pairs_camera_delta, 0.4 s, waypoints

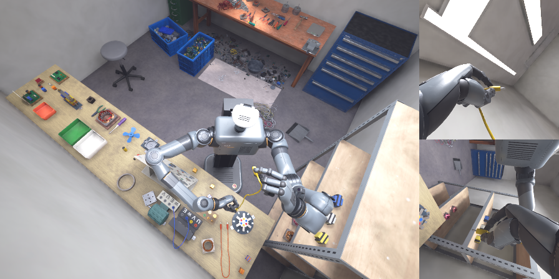R 146 390 1074, 66 71 26, 63 -71 33, 0, tips 24 39 123, 25 63 124, 6 40 64, -13 38 60. L 148 122 614, -91 -28 32, 6 65 76, 0, tips 26 -53 117, 26 -74 125, 6 -40 65, -13 -37 59. Base. Camera 1517, 2 -43 -90

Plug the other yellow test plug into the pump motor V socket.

R: position x=-140 y=-44 z=-6 rotation rx=+1.2 ry=+4.0 rz=+9.8 thumb thumb_x=+2 thumb_y=+19 thumb_z=-8 index index_x=-1 index_y=-16 index_z=-6 middle middle_x=+0 middle_y=+0 middle_z=+0 ring ring_x=+0 ring_y=+0 ring_z=+0 | L: position x=-44 y=+105 z=+106 rotation rx=-20.0 ry=+2.7 rz=-15.0 thumb thumb_x=+3 thumb_y=-22 thumb_z=-15 index index_x=-2 index_y=+25 index_z=-7 middle middle_x=+0 middle_y=+0 middle_z=+0 ring ring_x=+0 ring_y=+0 ring_z=+0 | base forward=+0 left=+0 turn_left=+0.0
